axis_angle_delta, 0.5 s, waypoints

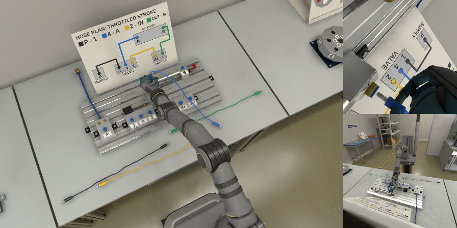R 774 5 954, 77 -58 -27, 60 80 -1, 2, tips 14 28 91, 16 47 93, 5 38 53. Camera 191 247 2048, 32 -21 -92, -44 -89 4

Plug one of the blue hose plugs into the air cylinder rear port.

position: -0.1 0.0 -0.7; gripper: 0.0; thumb: 0.2 1.7 -1.0; index: 0.3 -1.6 -1.2; middle: 0.0 0.0 0.0
